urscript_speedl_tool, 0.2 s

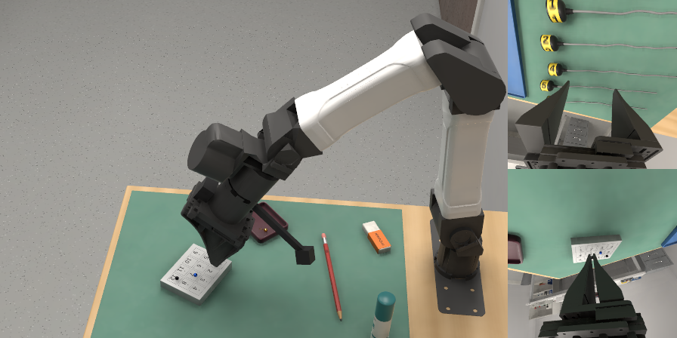R -40 952 856, -53 85 2, -21 -11 -97, 5. L -54 885 327, -2 100 4, 2 4 -100, 75. Camera 1797, 1 67 74, 100 -1 0

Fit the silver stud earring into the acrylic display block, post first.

speedl(in_tool([0.002, 0.005, 0.000, -0.03, 0.01, -0.01]), a=5) # right
rq_move(246) # right
speedl(in_tool([0.000, 0.000, 0.000, 0.00, 0.00, 0.00]), a=5) # left
rq_move(0) # left
